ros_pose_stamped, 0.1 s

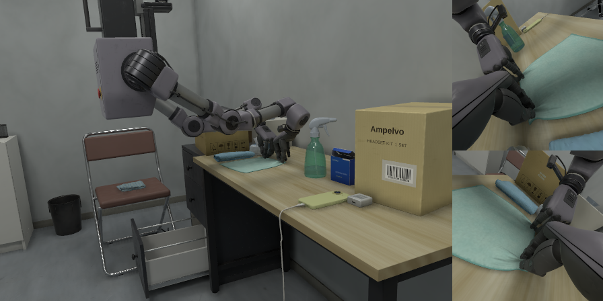R 616 -37 767, -3 0 -100, -4 100 0, 0, tips 15 36 125, 21 50 126, 5 50 126, -11 47 122, -28 48 110. L 603 77 766, -3 0 -100, -17 98 0, 0, tips 14 -37 125, 21 -50 126, 5 -51 125, -11 -47 121, -28 -48 109. Base. Camera -151 -1296 1108, 37 91 -19, 92 -39 -6
right_pose: {position: {x: 0.6161, y: -0.0371, z: 0.7666}, orientation: {x: 0.018, y: -1.000, z: 0.001, w: 0.015}}
right_gripper: {position: 0.0000}
right_thumb: {thumb_x: 0.0151, thumb_y: 0.0361, thumb_z: 0.1253}
right_index: {index_x: 0.0207, index_y: 0.0503, index_z: 0.1256}
right_middle: {middle_x: 0.0050, middle_y: 0.0502, middle_z: 0.1257}
right_ring: {ring_x: -0.0108, ring_y: 0.0472, ring_z: 0.1218}
right_little: {little_x: -0.0283, little_y: 0.0481, little_z: 0.1095}
left_pose: {position: {x: 0.6027, y: 0.0774, z: 0.7662}, orientation: {x: 0.087, y: -0.996, z: 0.000, w: 0.014}}
left_gripper: {position: 0.0000}
left_thumb: {thumb_x: 0.0144, thumb_y: -0.0373, thumb_z: 0.1251}
left_index: {index_x: 0.0207, index_y: -0.0504, index_z: 0.1255}
left_middle: {middle_x: 0.0050, middle_y: -0.0507, middle_z: 0.1248}
left_ring: {ring_x: -0.0108, ring_y: -0.0473, ring_z: 0.1212}
left_little: {little_x: -0.0283, little_y: -0.0484, little_z: 0.1094}
base: {forward: 0.0000, left: 0.0000, turn_left: 0.000}

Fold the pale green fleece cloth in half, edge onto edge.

right_pose: {position: {x: 0.6095, y: -0.0384, z: 0.7745}, orientation: {x: 0.018, y: -0.999, z: -0.028, w: 0.015}}
right_thumb: {thumb_x: 0.0170, thumb_y: 0.0538, thumb_z: 0.1193}
right_index: {index_x: 0.0197, index_y: 0.0402, index_z: 0.1216}
right_middle: {middle_x: 0.0050, middle_y: 0.0462, middle_z: 0.1238}
right_ring: {ring_x: -0.0113, ring_y: 0.0479, ring_z: 0.1217}
right_little: {little_x: -0.0287, little_y: 0.0487, little_z: 0.1095}
left_pose: {position: {x: 0.5962, y: 0.0773, z: 0.7742}, orientation: {x: 0.087, y: -0.996, z: 0.029, w: 0.013}}
left_thumb: {thumb_x: 0.0165, thumb_y: -0.0555, thumb_z: 0.1186}
left_index: {index_x: 0.0197, index_y: -0.0424, index_z: 0.1215}
left_middle: {middle_x: 0.0050, middle_y: -0.0468, middle_z: 0.1232}
left_ring: {ring_x: -0.0108, ring_y: -0.0474, ring_z: 0.1216}
left_little: {little_x: -0.0286, little_y: -0.0491, little_z: 0.1094}
base: {forward: -0.0001, left: -0.0001, turn_left: 0.000}
